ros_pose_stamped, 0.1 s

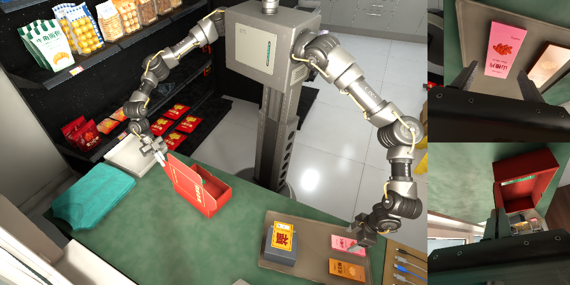R 605 -119 185, -5 63 -78, -100 -9 0, 2. L 254 651 62, 14 -23 -96, 85 52 0, 76. Base. Camera 931 678 1073, -45 -57 -69, -74 67 -6
right_pose: {position: {x: 0.6049, y: -0.1191, z: 0.1849}, orientation: {x: -0.695, y: 0.636, z: 0.245, w: 0.227}}
right_gripper: {position: 0.0023}
left_pose: {position: {x: 0.2538, y: 0.6508, z: 0.0616}, orientation: {x: 0.486, y: 0.864, z: -0.066, w: 0.118}}
left_gripper: {position: 0.0760}
base: {forward: 0.0000, left: 0.0000, turn_left: 0.000}

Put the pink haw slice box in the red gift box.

right_pose: {position: {x: 0.6051, y: -0.1191, z: 0.1847}, orientation: {x: -0.695, y: 0.636, z: 0.245, w: 0.227}}
right_gripper: {position: 0.0001}
left_pose: {position: {x: 0.2543, y: 0.6491, z: 0.0305}, orientation: {x: 0.486, y: 0.864, z: -0.064, w: 0.117}}
base: {forward: 0.0001, left: 0.0000, turn_left: 0.000}
